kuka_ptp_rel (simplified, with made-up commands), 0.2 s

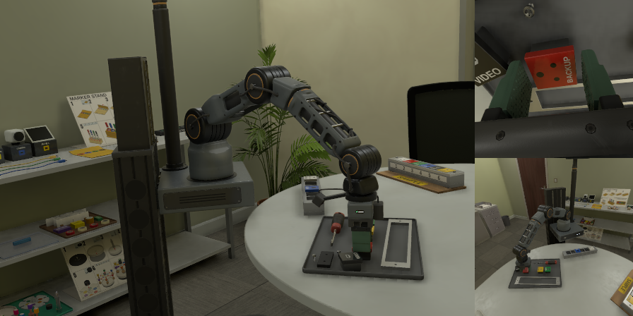R joints 57 60 66 0 53 -35, 378 -489 43, 1 0 -100, 38 92 0, 53. Torso joints 463. Base. Camera 11 -1572 483, 8 98 -20, 99 -10 -7

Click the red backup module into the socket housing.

PTP_REL {A1 0.00, A2 0.10, A3 0.05, A4 0.00, A5 -0.15, A6 0.00}
